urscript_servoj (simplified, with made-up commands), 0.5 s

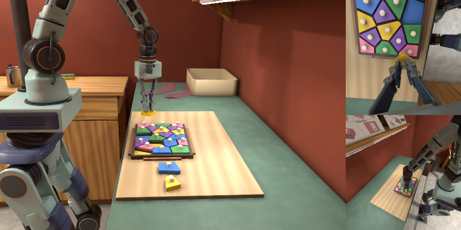R joints -35 20 -7 127 5 33 94, 361 183 107, 0 1 -100, -94 -35 0, 14. Torso joints 418. Base. Camera 386 -1007 477, 6 94 -32, 100 -6 2
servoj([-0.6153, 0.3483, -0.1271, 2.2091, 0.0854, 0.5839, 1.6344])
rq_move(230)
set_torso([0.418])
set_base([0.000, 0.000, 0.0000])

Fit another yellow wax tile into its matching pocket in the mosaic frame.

servoj([-0.2207, 0.2948, 0.0398, 2.2711, -0.0234, 0.5740, 0.5419])
rq_move(238)
set_base([0.000, 0.000, 0.0002])
